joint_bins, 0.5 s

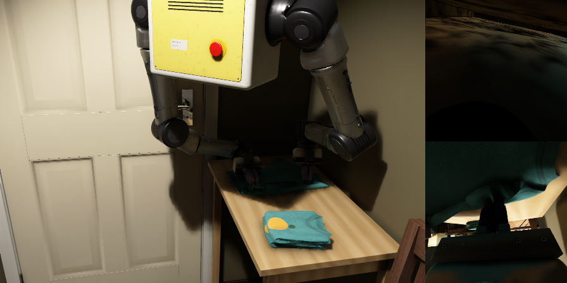R joints 24 20 -54 78 38 -107 13, 373 -177 817, -42 -24 -88, 51 -86 0, 4. L joints 1 -2 -25 69 69 -104 66, 221 -36 829, -69 -69 -22, 71 -71 0, 4. Torso joints 682. Base. Camera -854 -531 1438, 79 49 -37, 53 -85 2

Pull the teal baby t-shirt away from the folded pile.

128 128 128 128 128 128 128 101 128 128 128 128 128 128 128 75 128 128 128 128
